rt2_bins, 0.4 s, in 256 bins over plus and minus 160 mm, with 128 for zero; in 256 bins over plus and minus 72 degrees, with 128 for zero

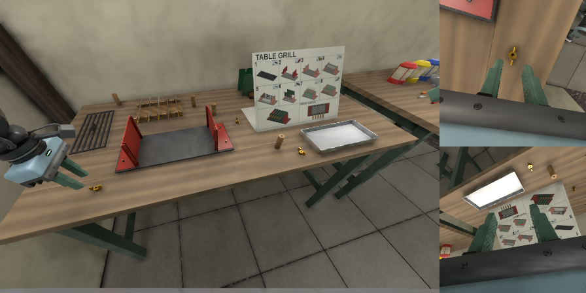R 440 -384 313, 47 1 -88, -1 100 1, 50. L 429 388 67, 5 -16 -99, -96 -30 0, 30. Base. Head 0 47. Camera 215 0 424, 69 0 -73, 0 -100 0

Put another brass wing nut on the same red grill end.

0 128 128 128 128 128 128 140 130 122 101 128 128 127 229 128 128 128 128 128
